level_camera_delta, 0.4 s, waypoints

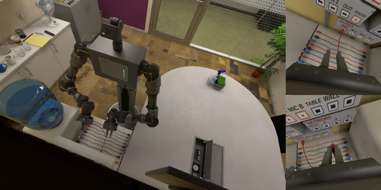R -363 1120 334, -23 77 -59, -93 0 36, 11. L -162 1168 300, -16 79 -59, -98 -7 17, 21. Base. Camera 2128, 9 85 52, 99 -11 0

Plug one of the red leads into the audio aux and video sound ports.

R563499475500500500490 L566506559511469506500 B500500500
